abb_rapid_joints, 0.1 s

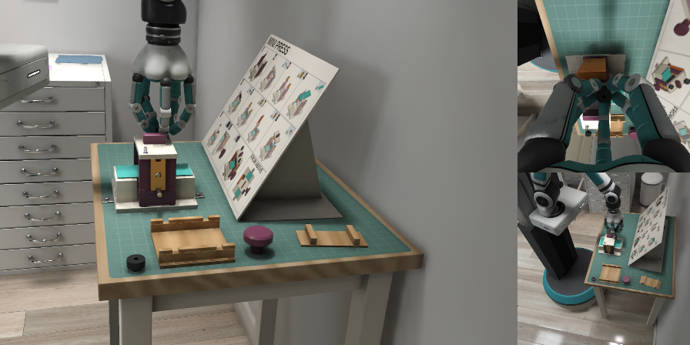R joints -18 10 135 0 35 55, 405 113 122, 0 0 -100, 80 -60 0, 24, tips 0 -18 147, 19 -6 146, 12 17 147, -12 17 147, -19 -6 147. Torso joints 654. Base. Camera 593 -854 411, -1 94 -35, 100 3 7
MoveAbsJ [-18.1,9.8,135.1,-0.2,35.4,55.0], vmax, fine, tool0;
g_MoveTo 24.0;
Set_thumb [0.0,-18.3,147.0];
Set_index [18.9,-6.1,146.4];
Set_middle [12.3,16.9,146.6];
Set_ring [-12.0,17.0,147.4];
Set_little [-18.8,-6.3,146.6];
Set_torso [653.6];
Set_base [0.0,0.0,0.0];

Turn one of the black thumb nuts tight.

MoveAbsJ [-18.1,9.9,135.0,-0.2,35.4,66.4], vmax, fine, tool0;
g_MoveTo 20.1;
Set_thumb [0.0,-18.3,146.0];
Set_index [14.9,-5.1,146.4];
Set_middle [10.0,13.5,146.5];
Set_ring [-12.5,17.3,146.2];
Set_little [-13.8,-4.3,146.6];
